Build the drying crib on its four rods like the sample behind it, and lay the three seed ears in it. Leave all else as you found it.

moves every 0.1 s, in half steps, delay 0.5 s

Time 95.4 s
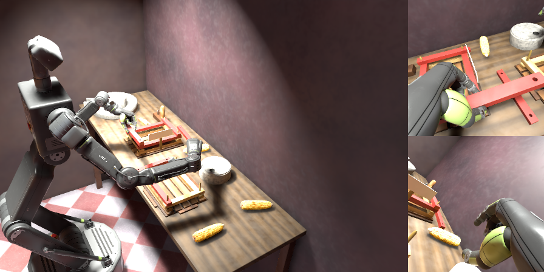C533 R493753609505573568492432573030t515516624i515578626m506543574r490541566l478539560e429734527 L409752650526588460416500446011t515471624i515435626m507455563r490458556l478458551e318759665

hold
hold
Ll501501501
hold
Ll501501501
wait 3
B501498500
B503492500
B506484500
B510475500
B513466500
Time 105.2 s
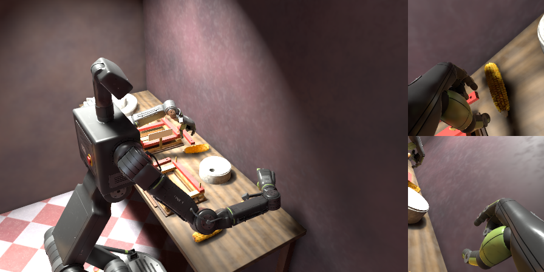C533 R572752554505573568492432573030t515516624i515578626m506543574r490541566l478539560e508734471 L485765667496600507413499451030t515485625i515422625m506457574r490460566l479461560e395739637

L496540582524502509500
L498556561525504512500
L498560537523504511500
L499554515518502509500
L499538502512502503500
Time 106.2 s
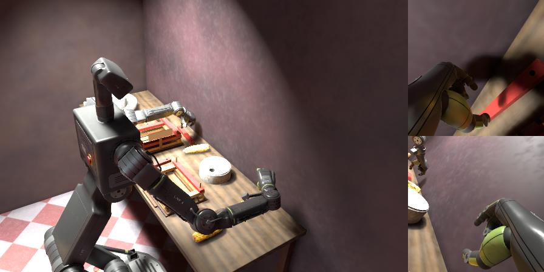C533 R572752554505573568492432573030t515516624i515578626m506543574r490541566l478539560e508734471 L483779712477587543411499454030t515485625i515422625m506457574r490460566l479461560e408731641

hold
L499496497
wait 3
L499514497500498500500
L497530496
L497540496
L498538499502500501500
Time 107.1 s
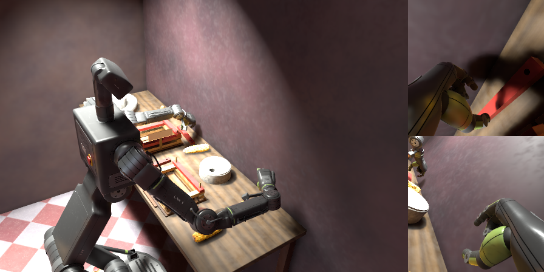C533 R572752554505573568492432573030t515516624i515578626m506543574r490541566l478539560e508734471 L483781712477586545411500455030t515485625i515422625m506457574r490460566l479461560e408732640

L499532497
L499522497
L499512497
hold
hold
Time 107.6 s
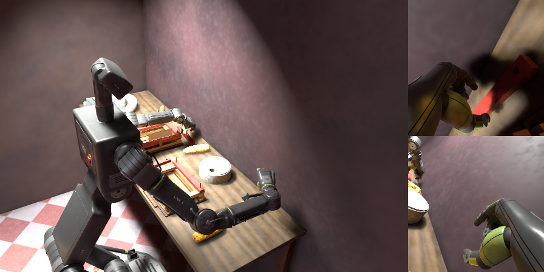C533 R572752554505573568492432573030t515516624i515578626m506543574r490541566l478539560e508734471 L483788712477586545411500454030t515485625i515422625m506457574r490460566l479461560e410733639

hold
Lt500494500i500504501
hold
Li500505500
Lt500495500i500507500
Lt500495500i500507500
hold
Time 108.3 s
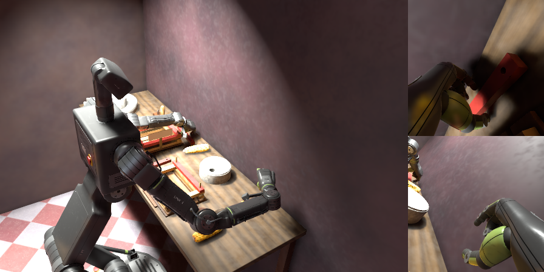C533 R572752554505573568492432573030t515516624i515578626m506543574r490541566l478539560e508734471 L483793712476586545411500454030t515485625i515422625m506457574r490460566l479461560e412734637

Lt500495500i500507500
Lt500495500i501507500
Lt500494500i501507500
Lt500497499i500504499
L496498498t500493498i500508497m500500498r500500499l500500499
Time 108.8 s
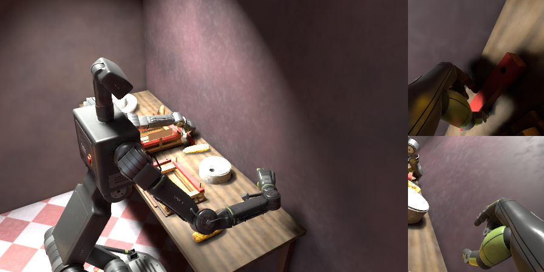C533 R572752554505573568492432573030t515516624i515578626m506543574r490541566l478539560e508734471 L483793712476586545411500454019t515477625i515430626m507457574r490460566l479461560e412734637

Lt501488497i502512496m500500497r500500497l500500497
L498480499500502500500t501487496i502512496
L498446499500506500500t501486496i502512496m500500497r500500497l501500497
L496418489498514499500m500500497r500500497l501499498
L495404469498526499500t501487497m500500497l501499498
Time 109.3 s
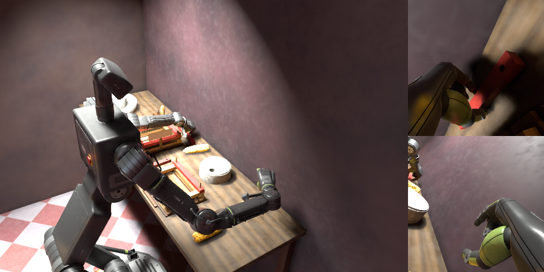C533 R572752554505573568492432573030t515516624i515578626m506543574r490541566l478539560e508734471 L483793712476586545411500454012t515474625i515436626m507457574r490460566l479461560e412734637

L495410445500532500500m500500497r500500497l500500498e436486527
L497426421500532500500m500500497l500500498
L497448403500532500500m500500497r499500497l500500498
L498466393498528499500
L499480389497526501500m500500497r500499498l500499498
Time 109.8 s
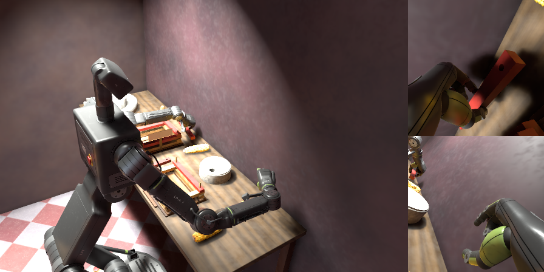C533 R572752554505573568492432573030t515516624i515578626m506543574r490541566l478539560e508734471 L483781710480586546408500461011t515472624i515437625m507456570r491460561l479460556e407733640

L500486387497526501500
L499488389500526500500
L498490386500526500500m500499498r499499499l500499499
L498490386497526501500
L500490387497526501500
